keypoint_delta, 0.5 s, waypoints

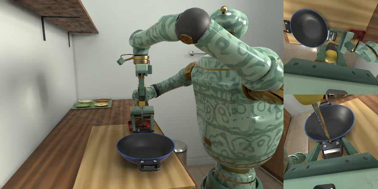R 4 313 786, 5 57 -82, -100 1 -5, 71. L -2 141 782, 1 100 2, -4 -2 100, 29. Base. Camera 384, 0 19 98, 100 1 0

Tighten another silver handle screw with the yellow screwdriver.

R500500500490500500510500501 L484497500468501470534499531 B500500500
